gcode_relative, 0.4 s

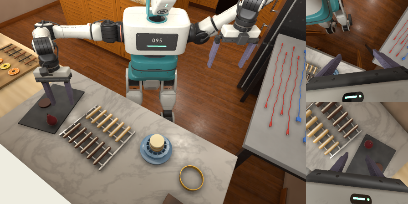R 398 -438 964, 24 1 -97, 3 -100 0, 70. L 338 283 1136, 0 0 -100, 0 100 0, 128. Base. Camera 936 -85 1618, -63 7 -77, 5 100 5

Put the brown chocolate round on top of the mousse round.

T1 G91 G1 X-44.6 Y-94.4 Z-11.0 A0.2 B-0.4 C-6.8 S70.1
